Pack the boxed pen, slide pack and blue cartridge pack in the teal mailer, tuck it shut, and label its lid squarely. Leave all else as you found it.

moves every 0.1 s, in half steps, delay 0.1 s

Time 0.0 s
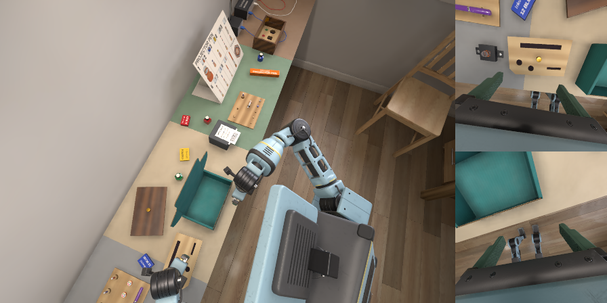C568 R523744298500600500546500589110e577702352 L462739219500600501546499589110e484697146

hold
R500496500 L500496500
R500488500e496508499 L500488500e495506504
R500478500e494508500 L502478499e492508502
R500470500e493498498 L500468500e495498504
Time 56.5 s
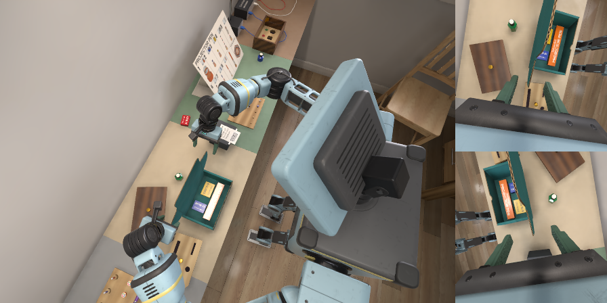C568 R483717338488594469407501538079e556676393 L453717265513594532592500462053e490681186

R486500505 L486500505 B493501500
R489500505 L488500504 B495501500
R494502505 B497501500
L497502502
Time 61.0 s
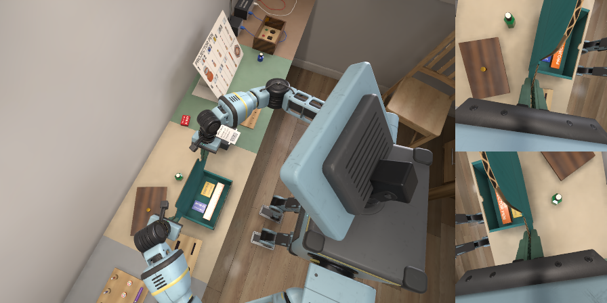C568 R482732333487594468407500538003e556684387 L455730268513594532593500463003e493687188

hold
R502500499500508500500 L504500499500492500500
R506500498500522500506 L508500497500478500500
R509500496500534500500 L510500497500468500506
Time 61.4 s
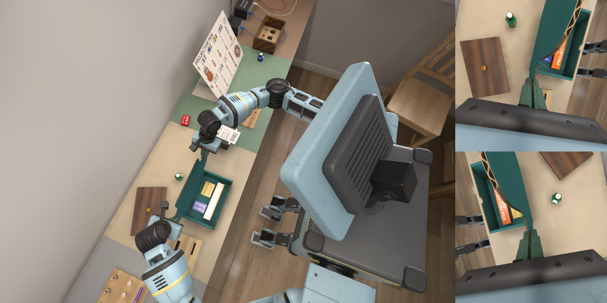C568 R482732333486594469408500540002e557684387 L455730268512594532594501465002e494687187

R509500496500538500500e512496513 L510500497499464498500
R508500494500536500500 L510500500499462498500
R508500494500536500500 L510500500500462500500
R507500493500538500500 L510500500500464500506
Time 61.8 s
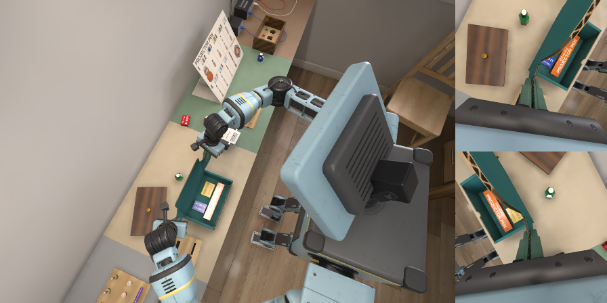C568 R484732332478594474424500565003e559684390 L458730267502594535600500494002e496688183

R507500493500538500500 L510500500499464498500e503494488
R507500493500536500500 L508500501499462498500
R506500491500536500500 L510500503500462500500
R504500492500536500500 L511500502500464500500
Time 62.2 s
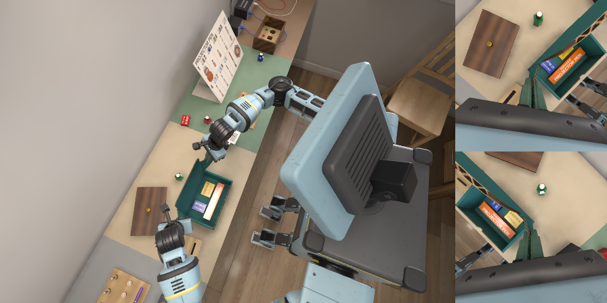C568 R485732330471594481445500584003e560685390 L460730267492594534598500522002e497688180

R503500490499536498500 L510500503499464498500
R506500491500536500500 L510500503500464500500
R509502489502536506500e495500494 L514502502502464506500
R512504486503536510500 L518502502504464509500
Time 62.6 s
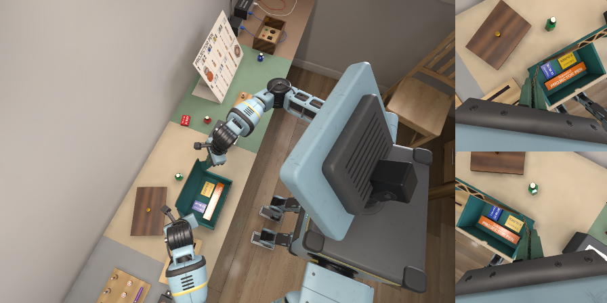C568 R486732328466594490470499595003e558686389 L462730268483594531588501547003e497688179

R512504486502534513500 L520502500507466510500
R512506486502534513500 L518504502507466510500
R511506487501534512500 L517506503508466511500
R511506487501534514500 L517506503508466511500
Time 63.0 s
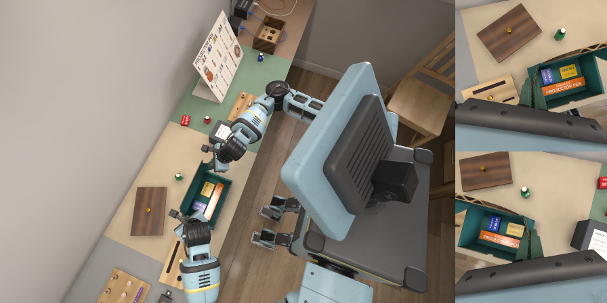C568 R489733325456590502496495600003e558688387 L466731268467590529573504569003e499691177

R512506486501534514500 L517506503510466510500
R512508486500532517500 L518508502511468512500
R512512486500532517500e490520480 L517508500512468513500
R511512487498532518500 L518510502515468514500
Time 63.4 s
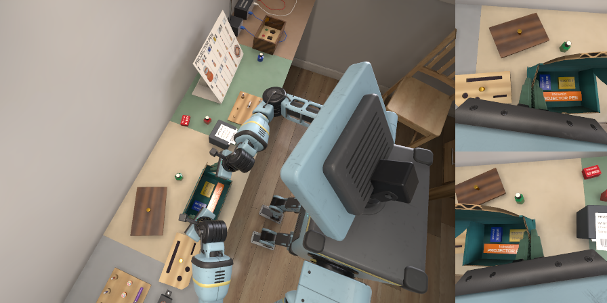C568 R491734322449585513518496598003e556692383 L470732269454585526556504583003e501695178

R511510487497530520500 L517508503515470514500e507524510
R513514488499528523500 L517510500516474516500
R517518490503522528500 L519516499518478522500
R520524490505516531500 L521520495519482526500
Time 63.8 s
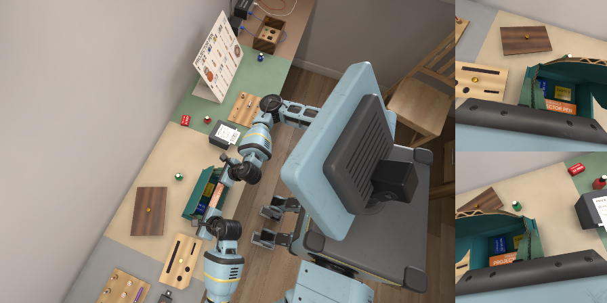C568 R494736319438574527541502591003e554698377 L474735269437574524534498594003e503701179

R519524492505514531500 L523520494519486526500
R519526492508510531500e503530480 L520522493517490527500
R518530494512506533500e503526480 L519526492515496531500
R516532496512504533500e506530481 L517528493515500534500
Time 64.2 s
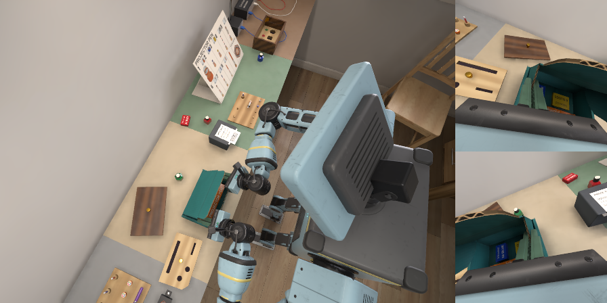C568 R498741317424555535547508588003e555705373 L478740268421555527527492596003e509710178

R516532496513502532500e508530480 L517528493515500534500
R515534497513502532500e507530475 L515530494513500532500
R512534499512502531500e512534476 L511530495514500529500
R507528500510502525500e519536482 L509524496511500522500
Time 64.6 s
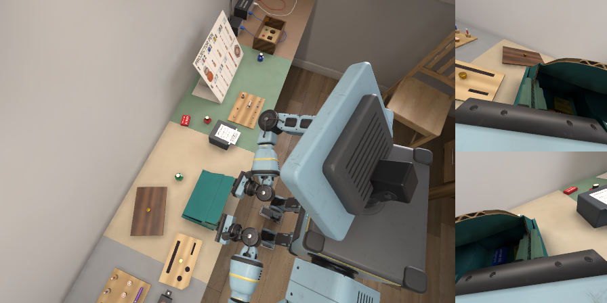C568 R501748315413530540545511589003e556711368 L482746267410530531529489595003e517717175

R506516501507502513500e519528492 L506514498507500513500
R502508503504502505500e513516498
L500504500500502500500
hold
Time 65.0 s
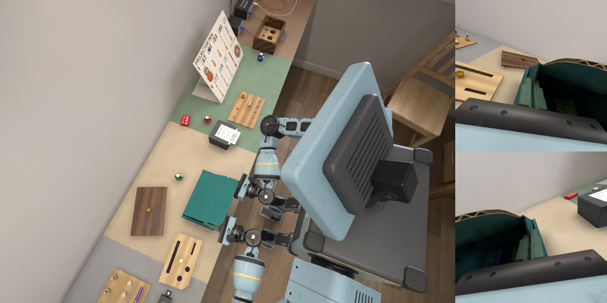C568 R502750315411521541544512589003e559716366 L482748267407521532530488595003e520720175

hold
hold
R500502503500500500540 L502500499502500499540
R500502503502500499540 L502500499502500499540
R500502503502502499540 L500500500500502500540
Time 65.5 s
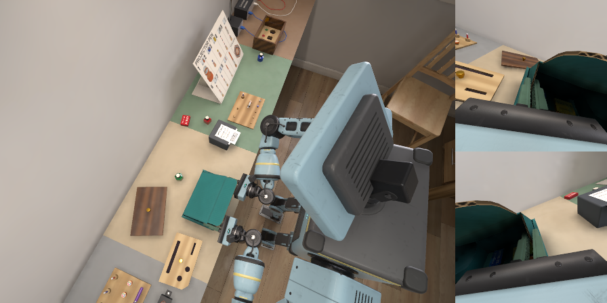C568 R502751315411521541544512589015e560717366 L483749266407521532530488595012e520720175

R498500501500502500530 L498502501500502500532
hold
L500500500
R518496494e513514501 L519496492
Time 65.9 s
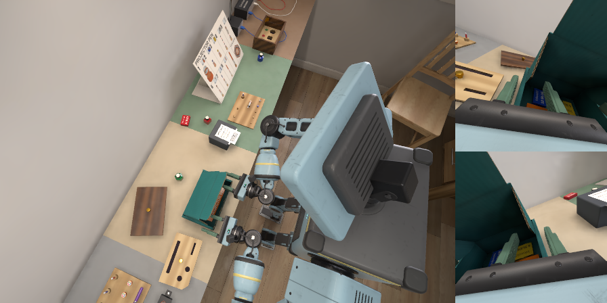C568 R502751315411521541544512589053e560717366 L482749266408521533531488594052e520720174

R553488481e538540498 L552488477e513500483
R561488478e547548493 L560486474
R538492488500500500500e534532495 L537490483500498500500
R514496495e516516498 L511496495
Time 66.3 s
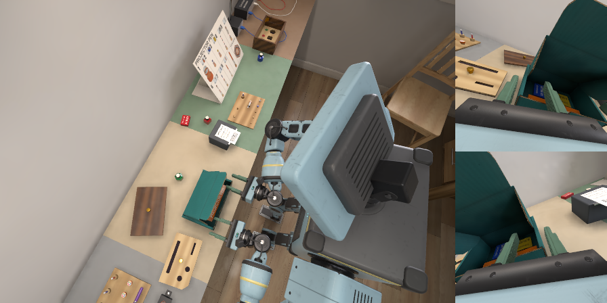C568 R512749312411521541544512589053e566723365 L492746262408521533531488594052e522719172

hold
R500500500 L500500500
hold
hold
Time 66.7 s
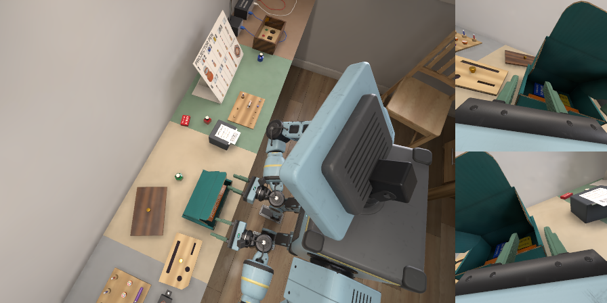C568 R512748311411521541544512589053e568725365 L492746262408521532530488595052e523720171

R501486492509490496497e504496509 L497494492491512494460
R502472486519478489500e507494517 L491488484481524491460
R504466482522476486500e508494521 L490486480479530491460
R503468480521476488500e507496520 L493488480480530490462
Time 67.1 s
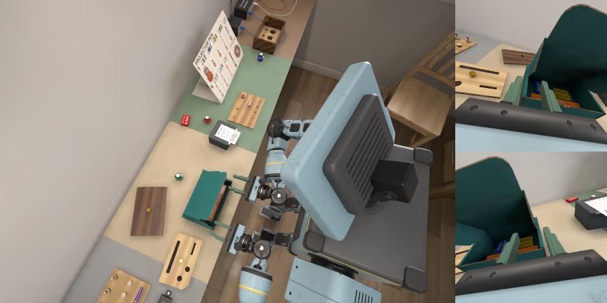C568 R513744309409523534535501594050e569725367 L491745260413528540541495591030e522714166

R503464480522474489500e506494518 L493484480480528490500
R504466482522474489500e506492518 L490484480477528489500
R504466482521476488500 L490486480477528489500
R504466482521476488500 L490486483480530490500
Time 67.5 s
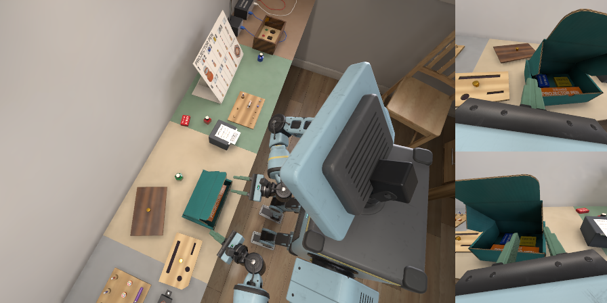C568 R513738306406526522518485597050e570723371 L490742256424540551557504582000e520697155

R504468482521476488500 L487486482480530490500
R503468483521476488500 L484486484479528491500
R503468483522476486500 L481486487477528489500
R504470485523476488500 L477486489477528489500
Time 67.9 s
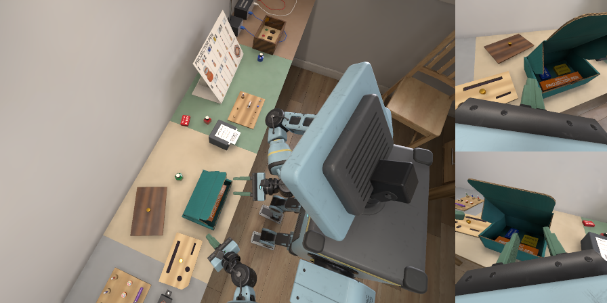C568 R514729301406534508496467594050e566717374 L487738252442556559576512564000e523682148

R502474486519476489500e475460513 L471484491479524491500
R501476487519478489500 L465484493477520489500
R500476490519478489500 L460482496476520488500
R502478489519478489500 L456482500475522489500
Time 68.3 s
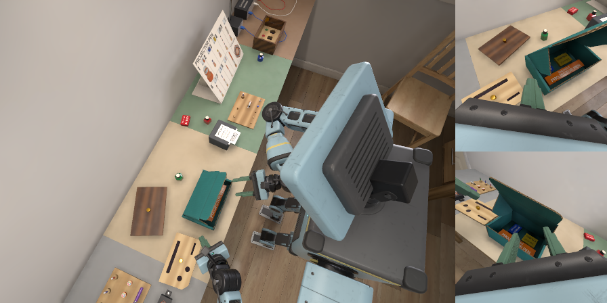C568 R515724298409542497476454586050e560709376 L480734250457569558587515547000e523675146

R500478490519478489500 L450482502475522489500
R497474490521476488500 L445482505475522489500e451484538
R493470490521476488500 L447484511473522487500
R491466491521476488500e477436509 L450486516472522488500
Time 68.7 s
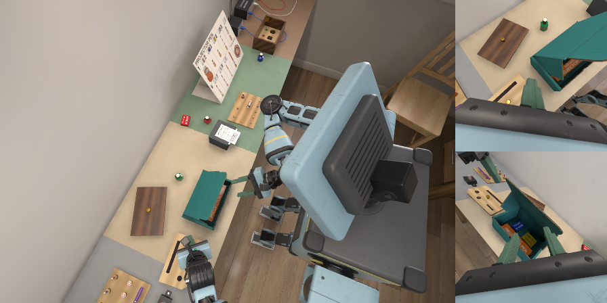C568 R515718296415551489457445572050e556700379 L468730251472582549594515529000e514672152

R490464493522476486500 L455492523475524489500
R485466496522474486500 L461498531476524488500
R482472498521474488500 L472508543484524484500
R478474501521476488500 L478516558496526481500
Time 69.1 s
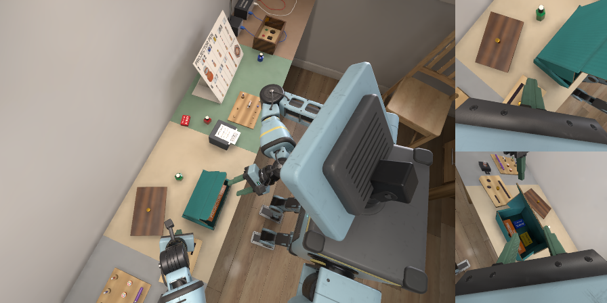C568 R512712295422560483442440555050e552686381 L460729256486592538599510512000e502670166

R478474504522476486500 L487526571504528478500
R478474504522476486500 L497536581505528476500
R484480502516482491500 L506542587505526476500
R493490500506492495500 L510544589505526476500
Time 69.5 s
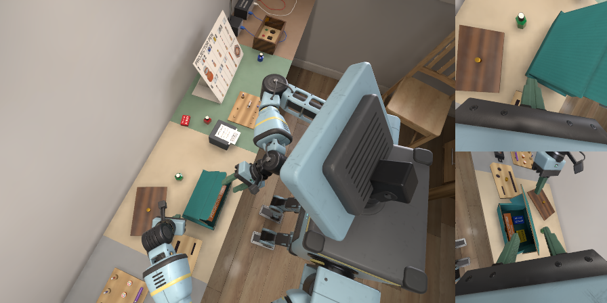C568 R507705295433571480426440531050e550674383 L457735273513592538599492488000e492675185

L510542589504526478500
L509540585505524479500e488530620
L507532564504518485500
L502518533501510492500
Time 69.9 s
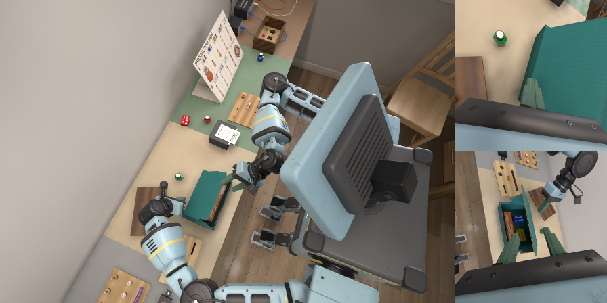C568 R506705295434573480425440528050e550672383 L460744292535586537592476469000e488683210

L500506510500504497500
hold
hold
hold
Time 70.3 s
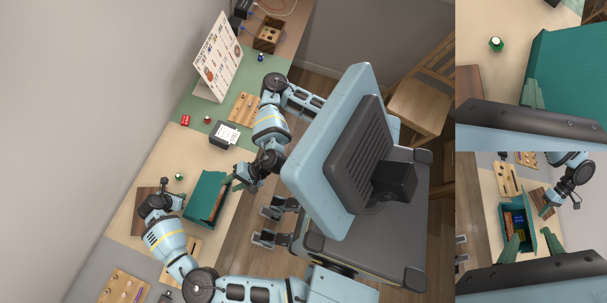C568 R507704295434573480425440528050e550672383 L460745295539585536590474465000e488685217

hold
R486518495 L507520513
R475536489 L514540522
R469542488 L516546523
R469538488 L514536519
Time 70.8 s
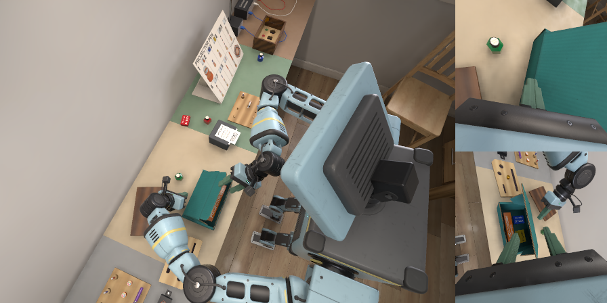C568 R504709294434573480425440528050e549674381 L461750297538585536590474466000e489687220

R469536488 L514534517
R470534489500500503500 L515532514
R471532491e493512487 L507518507
R473528493
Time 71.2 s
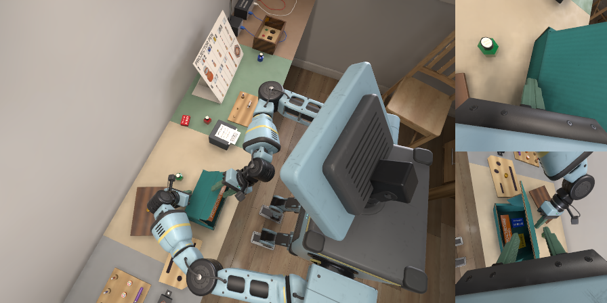C568 R497717292434572480425440528050e548679378 L464757301538585536590474466000e490692223

R481518494 L500500500
R493508497
R499502498
R500500500
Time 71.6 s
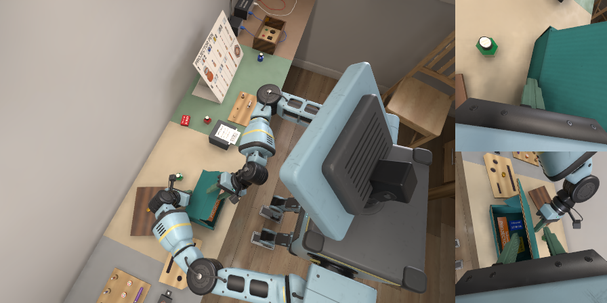C568 R493721290434572480426439528050e547681376 L465758301538585536590474466000e490692223

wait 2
R500500500500500500460
R500500500500500500460
R500500500500500500460
R500500500500500500465
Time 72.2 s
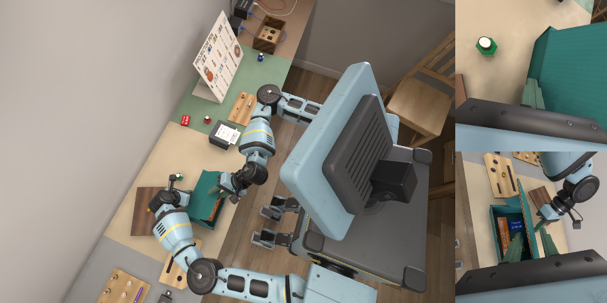C568 R493721290434572480426439528035e547681376 L465758301538585536590474466000e490692223

hold
hold
hold
hold
R500500500503500508500
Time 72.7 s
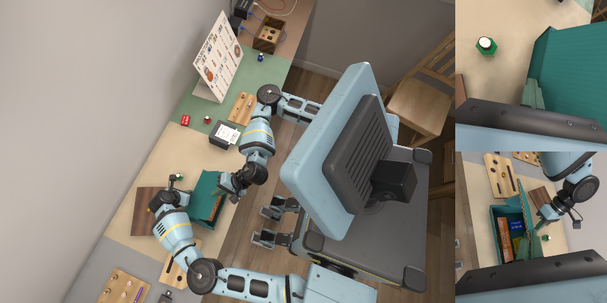C568 R493721290433572480426439529002e547681376 L465758301538585536590474466000e490692223

R502502499508500521500
R502504499512500531500
R502504499513500535500
R500504500514500537500
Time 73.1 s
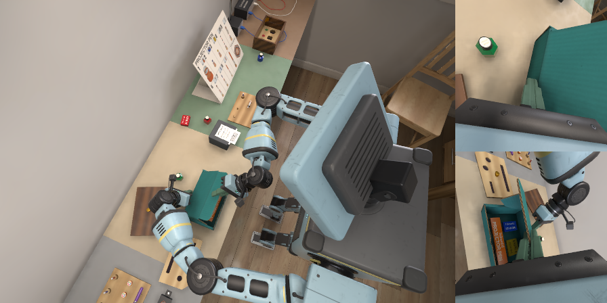C568 R493722290422561484437426525002e547683375 L465758301538585536590474466000e490692223

R498504501514500537500 L502500499500502500500
R497504502514500537500e497518485
R497504502514500537500 L503500500500500500500
R496506501514502537500
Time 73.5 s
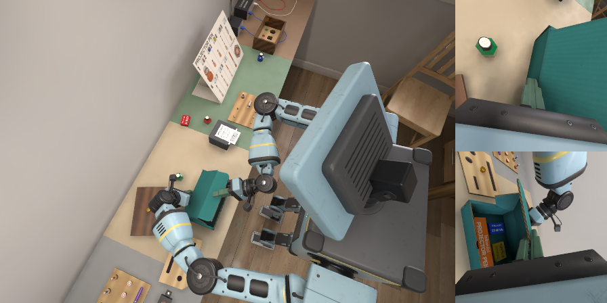C568 R493722290410543489456412517002e547688373 L465758301538585536590474465000e490692223

R496508501514502537500
R496510501514500537500
R498510501514500537500e499518481
R498512501513500535500e498516477
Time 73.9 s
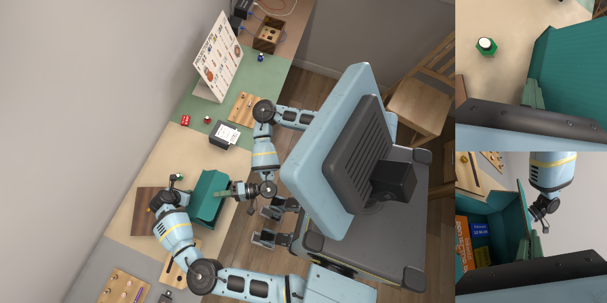C568 R493724290401514492485401506002e547693369 L465758301538585536590475465000e490692223

R497512500513500535500e498520477
R497512500513502535500e498524477
R496512501512500533500e510538483
R494512502512500533500e523550494 L500498500
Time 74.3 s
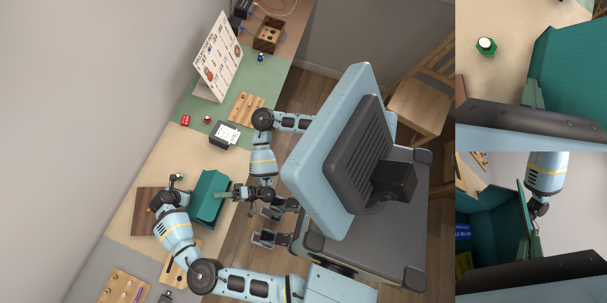C568 R493726290401488492512401495002e546698364 L465758301538585536590475466000e490692223

R495514504512500533500e527552493
R495514504512502533500e522544489
R494512505511502532500e519538486
R495510504508502524500e515530489
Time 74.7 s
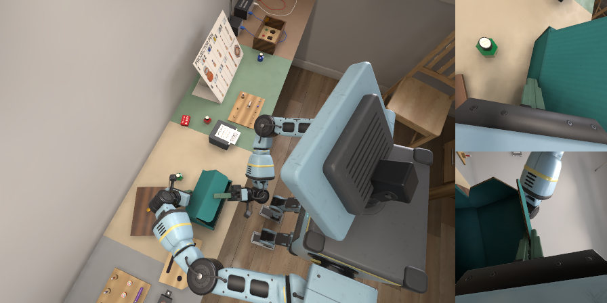C568 R493729290408463490538409486002e551708362 L465758301538585536590475466000e491692223

R495506504503502510500e508516494
R497504502500502503500
hold
hold
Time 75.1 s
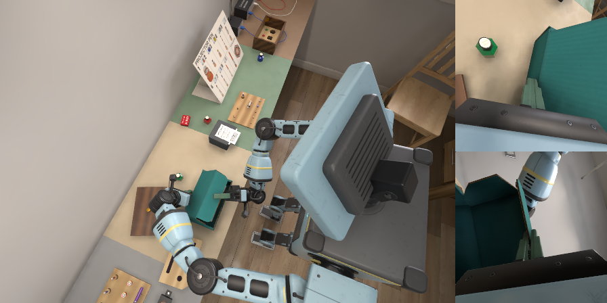C568 R492729290411456488546413482002e552711360 L465758301538585536590475465000e490692223

R500500500500500500500
hold
hold
hold
R498500501500500500540
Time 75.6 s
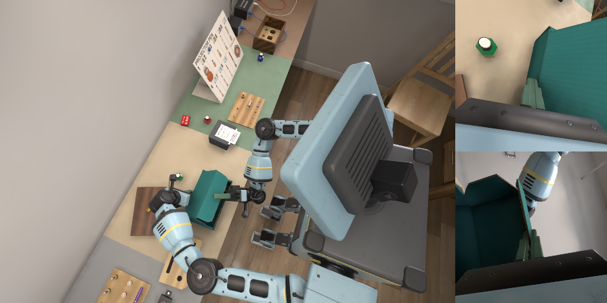C568 R493729290411456488546413482002e553711360 L465758301538585536590474465000e490692223

R498500501500500500540
R498500501500500500540
R500500500500500500540
R500500500500500500531
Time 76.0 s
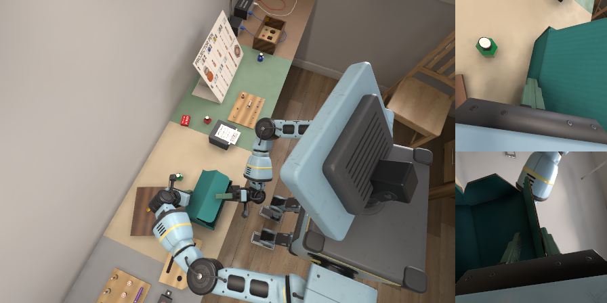C568 R492729290411456488546413482040e552711361 L465758301538585536590474465000e490692223

hold
hold
hold
hold
R503500500495500489500
